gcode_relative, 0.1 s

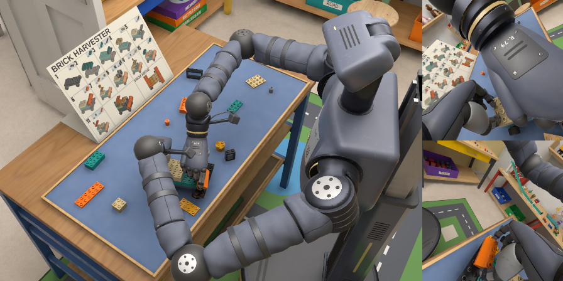R 408 68 831, 0 -1 -100, -17 99 -1, 40, tips 15 8 124, 15 80 125, 6 45 62, -10 43 56, -22 41 51. L 522 52 838, 1 0 -100, -18 98 0, 8, tips 15 -31 124, 15 -63 125, 7 -44 74, -10 -41 66, -21 -39 59. Base. Camera 191 772 1859, 17 -63 -76, -97 -25 0

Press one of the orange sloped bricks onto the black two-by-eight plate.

T1 G91 G1 X0.0 Y6.8 Z-0.4 A0.0 B0.0 C-4.3 S25.0
